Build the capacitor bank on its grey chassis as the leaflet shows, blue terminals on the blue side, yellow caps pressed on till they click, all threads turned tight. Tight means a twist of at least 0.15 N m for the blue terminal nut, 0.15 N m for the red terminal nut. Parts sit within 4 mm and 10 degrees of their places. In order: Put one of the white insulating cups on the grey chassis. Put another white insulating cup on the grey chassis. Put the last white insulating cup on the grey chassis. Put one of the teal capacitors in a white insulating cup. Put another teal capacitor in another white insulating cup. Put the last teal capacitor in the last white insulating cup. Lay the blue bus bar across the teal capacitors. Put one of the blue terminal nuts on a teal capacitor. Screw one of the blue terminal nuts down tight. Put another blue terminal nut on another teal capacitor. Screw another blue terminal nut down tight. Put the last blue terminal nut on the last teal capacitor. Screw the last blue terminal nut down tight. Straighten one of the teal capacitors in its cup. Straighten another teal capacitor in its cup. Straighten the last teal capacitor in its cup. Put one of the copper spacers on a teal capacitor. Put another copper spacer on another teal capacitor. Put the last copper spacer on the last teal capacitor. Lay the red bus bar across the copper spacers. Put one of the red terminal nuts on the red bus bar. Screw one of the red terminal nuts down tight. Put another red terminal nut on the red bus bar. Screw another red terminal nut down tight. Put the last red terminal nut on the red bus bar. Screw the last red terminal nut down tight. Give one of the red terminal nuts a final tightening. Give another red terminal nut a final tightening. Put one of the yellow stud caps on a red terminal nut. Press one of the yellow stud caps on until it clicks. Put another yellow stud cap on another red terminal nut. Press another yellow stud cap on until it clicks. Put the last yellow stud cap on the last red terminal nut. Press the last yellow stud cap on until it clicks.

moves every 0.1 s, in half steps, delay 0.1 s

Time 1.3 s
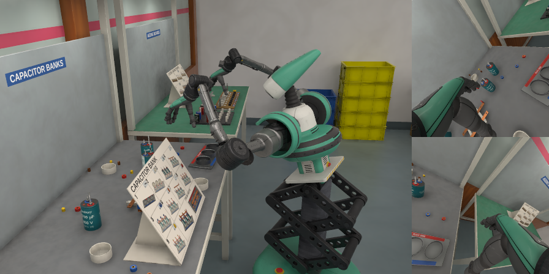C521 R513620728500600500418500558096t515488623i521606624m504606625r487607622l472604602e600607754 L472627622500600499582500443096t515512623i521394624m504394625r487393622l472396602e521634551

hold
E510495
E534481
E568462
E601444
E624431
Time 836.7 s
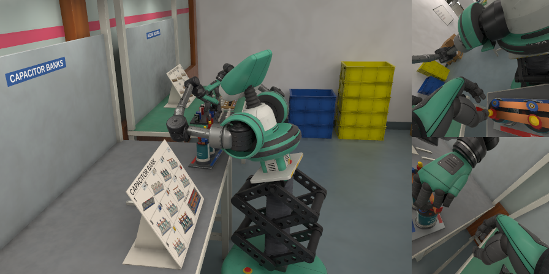C521 R507645757500600499403500475021t515529624i524565625m507564625r490540566l478539559e599641776 L506652715499600500404499473022t515472625i524435626m506435625r490459566l478461559e467638638

L501530503t500496500
L501530503
Lt501495500
L501532503
hold
hold
hold
Lt502496499
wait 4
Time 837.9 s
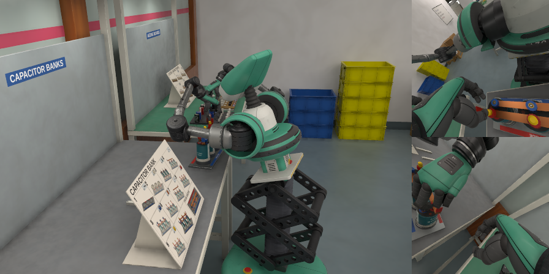C521 R507645757500600499403500475021t515529624i524565625m507564625r490540566l478539559e599641776 L506653715498600500404498473021t515471624i524435626m506435625r490459566l478461559e467638638

L497516505
L491502503
L484494502
L482488498t500499501
L489488495t499502501
Lt499503501
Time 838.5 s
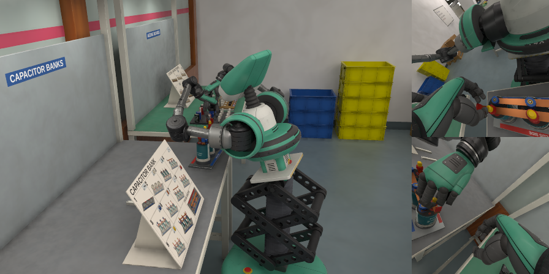C521 R507645758500600499403500475021t515529624i524565625m507564625r490540566l478539559e599641777 L504652715500600500404500473017t516467624i524435626m506435625r490459566l478461559e466638638

Lt499503500
L499500502
hold
hold
L501500498
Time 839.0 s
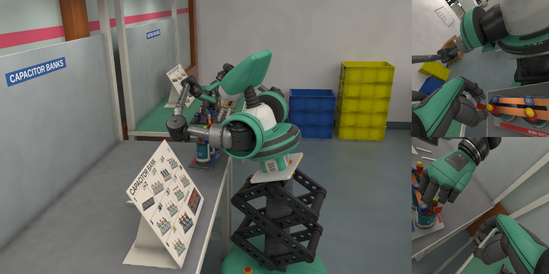C521 R507645758500600499403500475021t515529624i524565625m507564625r490540566l478539559e599641777 L503651715500600500404500473021t515471625i524435626m506435625r490459566l478461559e466638638

hold
L500500500
hold
L509496501
L516494501
L519498503
L515506503
L509510501
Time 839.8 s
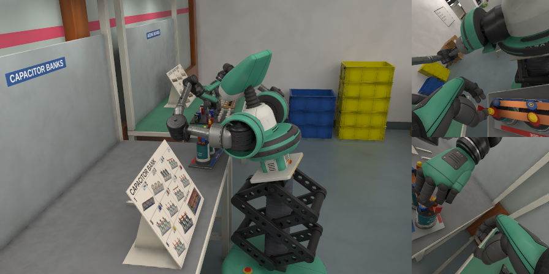C521 R507645758500600499403500475021t515529624i524565625m507564625r490540566l478539559e599641776 L506650715500600500404500473021t515471625i524435626m506435625r490459566l478461559e467638639

L503510499
L500508500
L500510500
L500510500
L500510500
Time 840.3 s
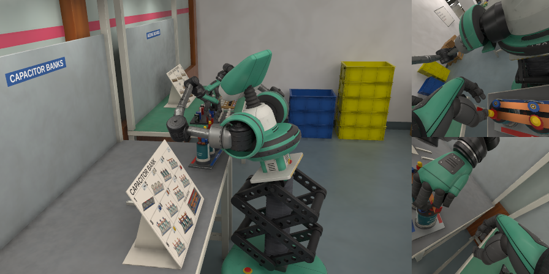C521 R507645758500600499403500475021t515529624i524565625m507564625r490540566l478539559e599641776 L507652715500600500404500473021t515471625i524435626m506435625r490459566l478461559e467639639

L500514500
L500516500
hold
L499518502
hold
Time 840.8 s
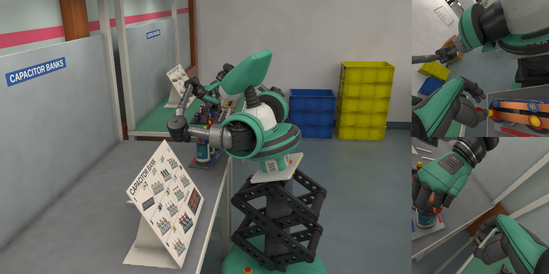C521 R507645757500600499403500475021t515529624i524565625m507564625r490540566l478539559e599641776 L507652715500600500404500473021t515471624i524435626m506435625r490459566l478461559e467639639

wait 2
L499524502t500501501
L500528500
L499530502
Lt501502501
L499532504
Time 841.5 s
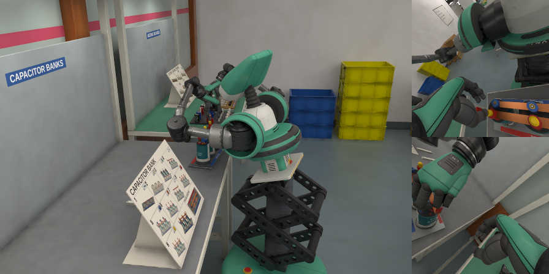C521 R507645757500600499403500475021t515529624i524565625m507564625r490540566l478539559e599641776 L507652715499600500404499473020t514470624i524435626m506435625r490459566l478461559e467639639

hold
L499532502
hold
hold
Lt502502502
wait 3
Lt502503501
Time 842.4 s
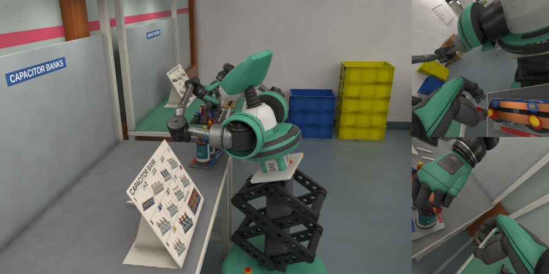C521 R507645757500600499403500475021t515529624i524565625m507564625r490540566l478539559e599641776 L507652715498600500404498473020t514470624i524435626m506435625r490459566l478461559e467639639

Lt503503501
hold
L498534503
hold
hold
L499536502
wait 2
